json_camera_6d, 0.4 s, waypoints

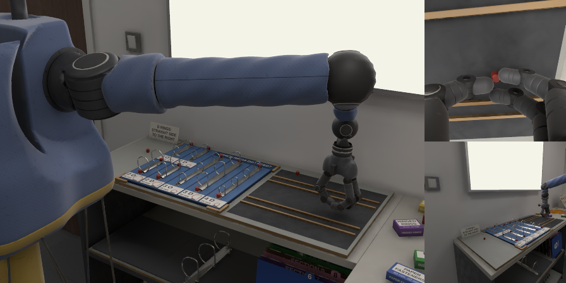R 388 206 1605, -3 95 32, 74 24 -63, 0, tips 0 -14 159, 15 13 162, -15 3 157. Base. Camera 1599, -1 -93 -36
{"arm": {"position": [0.388, 0.206, 1.605], "rotation": [0.673, -0.214, 0.708, 0.739, 0.236, -0.631], "gripper": 0.000, "thumb": [0.000, -0.014, 0.159], "index": [0.015, 0.013, 0.162], "middle": [-0.015, 0.003, 0.157]}, "base": [0.000, 0.000, 0.000]}

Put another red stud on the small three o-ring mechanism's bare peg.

{"arm": {"position": [0.296, 0.178, 1.631], "rotation": [0.672, -0.210, 0.710, 0.740, 0.238, -0.629], "gripper": 0.000, "thumb": [0.000, -0.005, 0.154], "index": [0.015, 0.000, 0.155], "middle": [-0.015, 0.003, 0.157]}, "base": [0.000, 0.000, 0.000]}
